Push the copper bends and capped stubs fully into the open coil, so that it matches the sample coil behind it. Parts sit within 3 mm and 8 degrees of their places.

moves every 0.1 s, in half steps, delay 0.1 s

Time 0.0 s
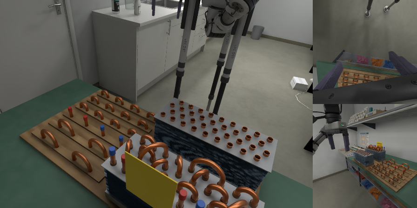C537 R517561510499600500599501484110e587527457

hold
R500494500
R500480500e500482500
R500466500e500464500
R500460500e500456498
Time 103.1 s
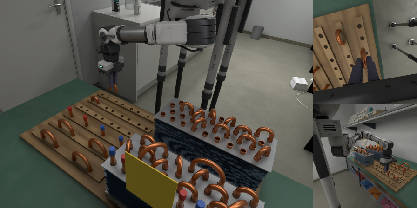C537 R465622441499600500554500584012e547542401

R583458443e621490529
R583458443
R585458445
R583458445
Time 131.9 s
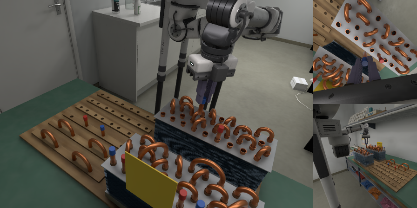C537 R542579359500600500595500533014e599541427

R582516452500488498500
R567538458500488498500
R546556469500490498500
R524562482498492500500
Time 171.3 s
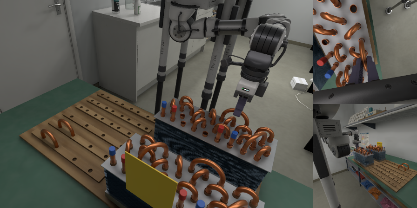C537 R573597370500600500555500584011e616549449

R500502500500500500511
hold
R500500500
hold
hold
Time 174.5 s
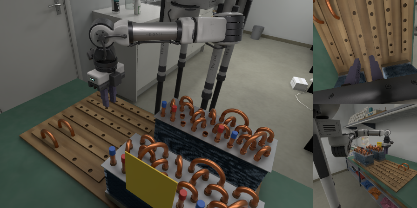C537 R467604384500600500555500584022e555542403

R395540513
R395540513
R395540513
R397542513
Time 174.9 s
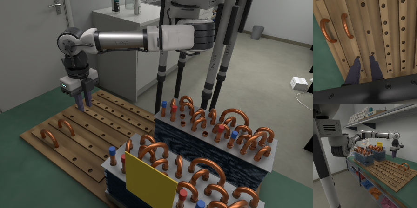C537 R442614387500600500555500584022e528549399

R413544511
R430542508
R462538503
R486532500
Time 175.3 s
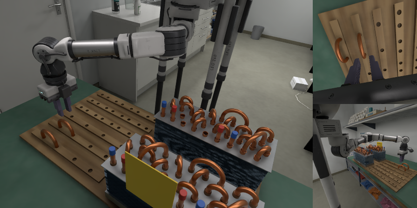C537 R426622389501600500555500584022e515554401

R500520498
hold
R500500500
hold
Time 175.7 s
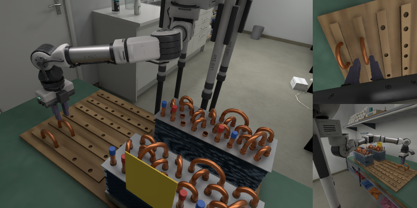C537 R424626389500600500555500584022e513556401

R500502500
R500512500
R500524500
R500532500
R500532500
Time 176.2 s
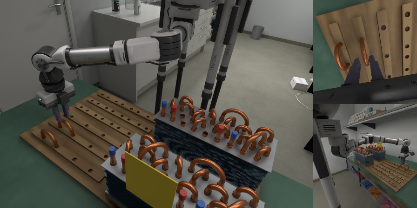C537 R424630389500600499555501584022e513558401

R500522502
R500512500
R500506500
hold
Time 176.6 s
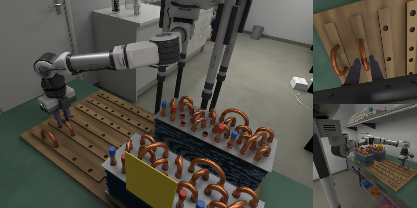C537 R424634389500600499555500584022e513560401

hold
R500500500500498500478
hold
hold
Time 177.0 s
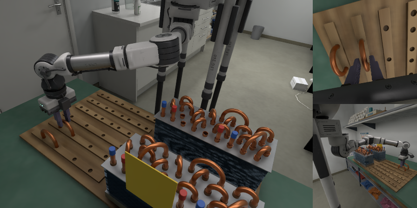C537 R424634389500600499554501584022e513560401

hold
hold
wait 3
R500482500
R502462502
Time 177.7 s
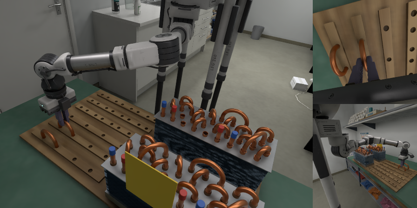C537 R424634389500600499554500584011e513560401

R519444505
R540436508
R565432513
R581434514502500500500
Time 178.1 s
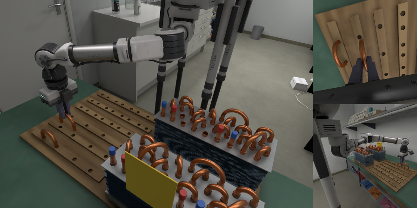C537 R428624390500600499554501584011e518554400

R593436513
R594438511
R596440508
R596440504
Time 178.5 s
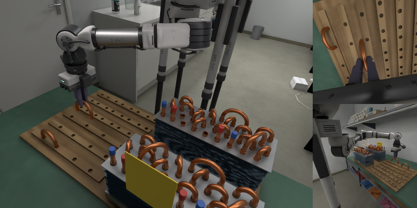C537 R446610393499600499554501584011e536545400

R597440498
R596440494
R596440490
R595440486
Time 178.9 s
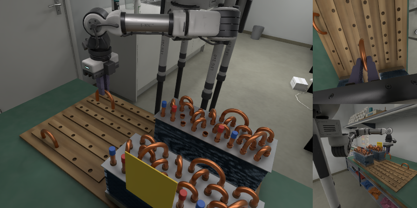C537 R466598393499600499554501584011e556538404

R594440482
R594442478
R595446472
R598452467e567488543
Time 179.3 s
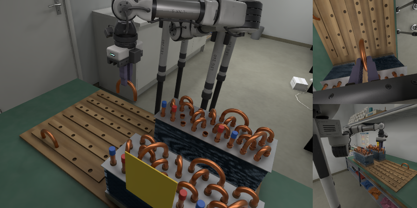C537 R488584389499600500554501584011e577533414

R599460461e563492543
R599468457
R598478453
R600486449
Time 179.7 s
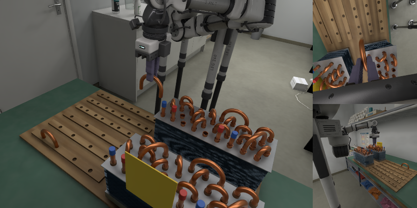C537 R506577382499600500554500584011e587533421

R597496445
R595506442
R587524443
R575544449
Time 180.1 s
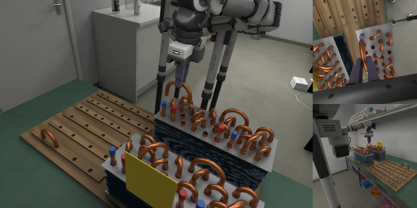C537 R527575371499600500554500584011e596537426

R553560462
R529566478
R511554490
R504538497
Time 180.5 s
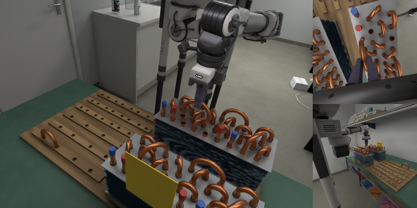C537 R539587363500600500554500584011e600544427

R500518500
R500506500
R500500500500502500500
hold
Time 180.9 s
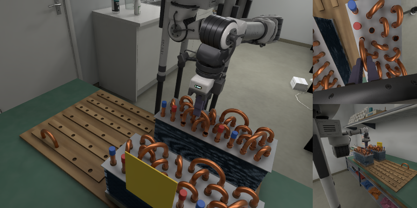C537 R539592362500600500554500584011e601546427

hold
R498506502
R498514502498498500500
R500518500
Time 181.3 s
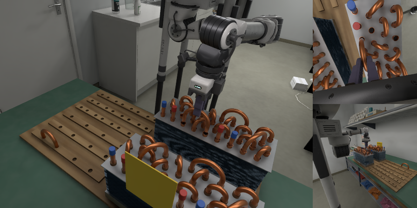C537 R539592362500600500555500584011e601546427

R500518500
R500518500
R500514500
R500508500
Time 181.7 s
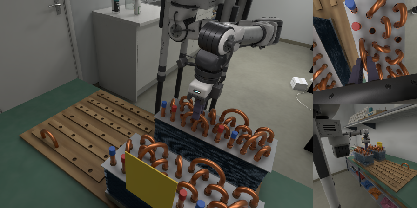C537 R539596362500600499554501584011e602548427

hold
hold
R500502500502500500511
hold
R500500500
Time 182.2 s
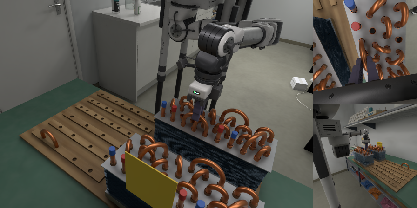C537 R539597362500600499554501584011e602548427

hold
hold
hold
hold
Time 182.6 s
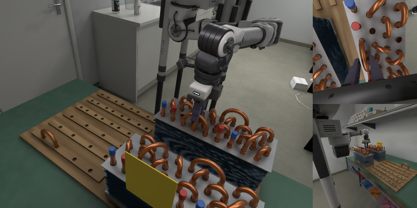C537 R539597362500600500554500584022e601548427

hold
R500482500
R496462501
R484450504
R465452511
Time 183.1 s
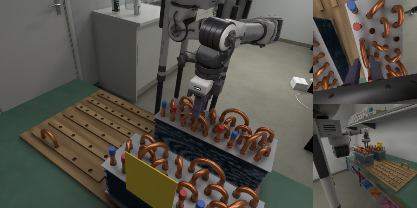C537 R538590363500600500554500584022e600545427

R436470519
R409492527
R395510529
R391520530
